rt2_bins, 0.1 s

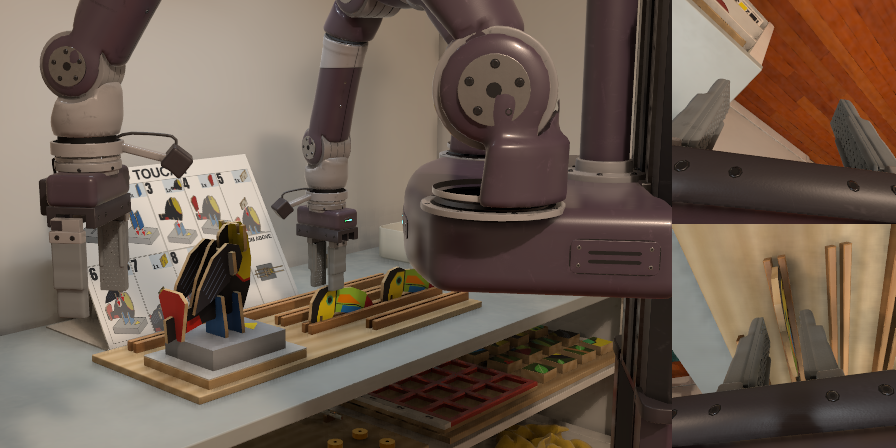R 319 -468 872, 0 0 -100, 82 -57 0, 30. L 452 174 1018, 0 0 -100, 0 100 0, 94. Base. Camera 73 1065 1267, 15 -97 -19, -99 -15 0

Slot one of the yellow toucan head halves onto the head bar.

0 128 128 122 128 128 128 174 128 128 128 128 128 128 0 128 128 128
